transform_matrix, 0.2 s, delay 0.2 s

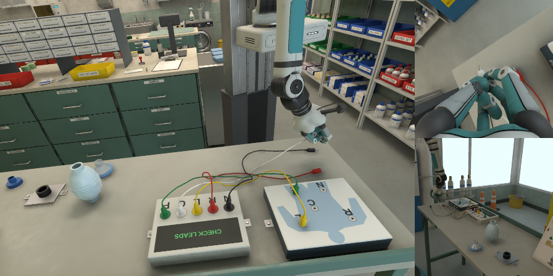R 476 -71 929, 14 54 -83, -22 -80 -56, 24, tips 0 32 91, 9 1 140, -3 -11 125, 8 -14 107, -15 -2 144. Base. Camera 933 -630 1381, -79 27 -54, 38 92 -10
matrix: 0.964 -0.223 0.143 0.476 -0.265 -0.797 0.543 -0.071 -0.007 -0.561 -0.828 0.929; gripper: 0.024; thumb: 0.000 0.032 0.091; index: 0.009 0.001 0.140; middle: -0.003 -0.011 0.125; ring: 0.008 -0.014 0.107; little: -0.015 -0.002 0.144
base: 0.000 0.000 0.000

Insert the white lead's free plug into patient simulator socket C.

matrix: 0.981 -0.188 0.036 0.507 -0.190 -0.936 0.296 -0.101 -0.022 -0.298 -0.954 1.012; gripper: 0.029; thumb: 0.000 0.028 0.100; index: -0.007 0.002 0.129; middle: -0.011 -0.015 0.115; ring: 0.012 -0.017 0.093; little: 0.002 0.001 0.134
